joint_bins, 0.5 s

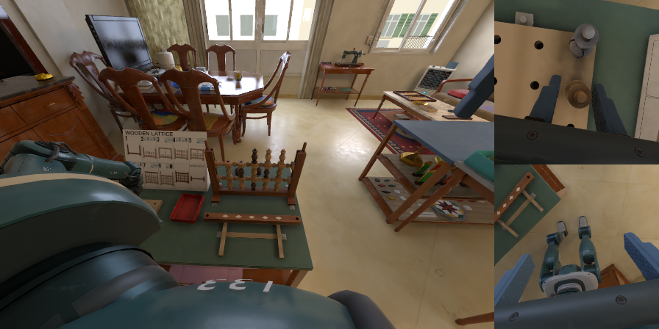R joints 152 27 -121 89 -38 97 -131, 393 -138 590, 0 0 -100, 0 -100 0, 110. L joints 45 79 -98 56 -98 45 -76, 231 749 45, -17 39 -90, 92 39 -1, 38. Torso joints 485. Base. Head 31 41. Camera 102 44 662, 65 39 -65, 52 -86 0

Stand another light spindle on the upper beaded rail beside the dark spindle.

128 128 128 128 128 128 128 255 128 129 128 129 128 128 128 35 128 128 128 128 128 128
